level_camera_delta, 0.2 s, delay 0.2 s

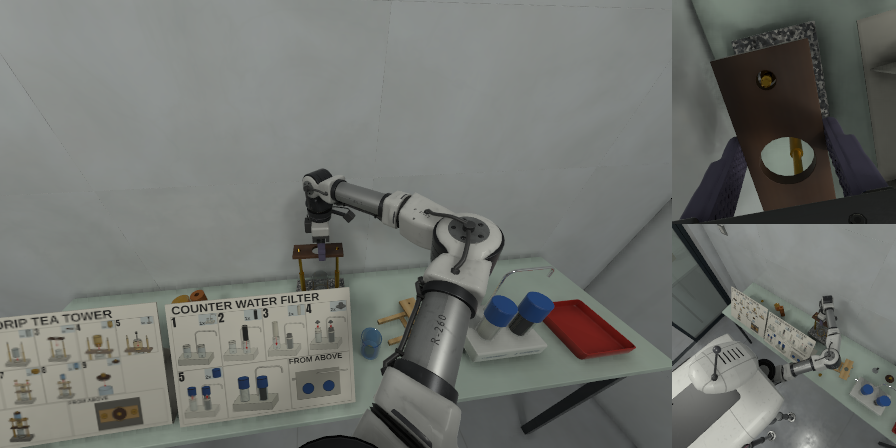R -44 466 532, 1 100 0, 7 -1 -100, 57. Base. Camera 701, 0 57 82, 100 0 0

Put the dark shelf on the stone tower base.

R500508499500500500490 B500500500
